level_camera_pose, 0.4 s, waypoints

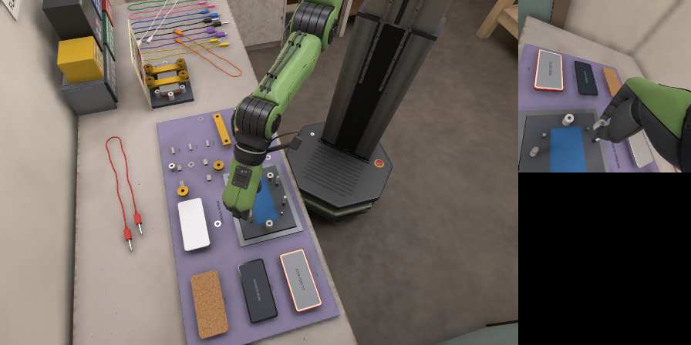R -23 647 284, 0 100 0, -35 0 -94, 3, tips 15 34 125, 16 59 126, 7 44 67, -10 41 59. Base. Camera 728, 0 86 51, 100 -1 0
R494662321500600500465500406003t500500500i500500500m500500500r500500500 B500500500

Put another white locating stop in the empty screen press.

R496667320500600500465500406000t501509498i502491498
